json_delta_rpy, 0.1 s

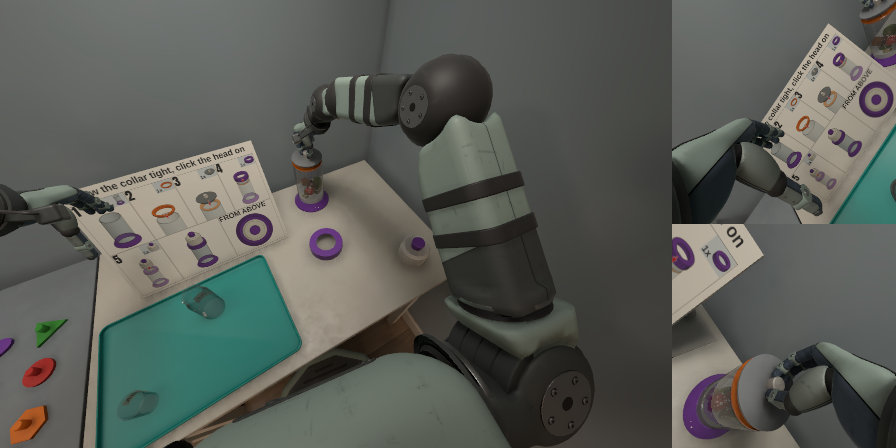R 675 -132 200, 0 0 -100, 95 30 0, 12, tips 13 25 104, 20 50 105, 5 51 105, -8 36 47. L 463 280 299, 0 -1 -100, -100 0 0, 81, tips 13 10 103, 18 -89 104, 3 -89 105, -11 -90 102. Base. Head -20 54. Camera 123 -24 612, 55 -20 -81, -34 -94 0

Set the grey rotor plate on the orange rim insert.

{"right": {"position": {"x": 0.0, "y": 0.5, "z": 0.1}, "rotation": {"roll": 0.6, "pitch": 0.4, "yaw": 0.0}, "grip": 0.00}}
